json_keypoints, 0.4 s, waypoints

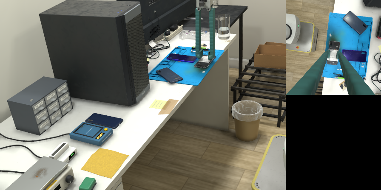R 690 -143 45, 0 8 -100, 100 2 0, 38. Camera -44 1710 922, 47 -74 -48, -87 -48 -11
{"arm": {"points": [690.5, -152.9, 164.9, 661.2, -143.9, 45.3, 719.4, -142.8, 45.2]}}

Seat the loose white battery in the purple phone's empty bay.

{"arm": {"points": [690.5, -152.4, 162.3, 666.3, -143.3, 42.6, 714.2, -142.4, 42.6]}}
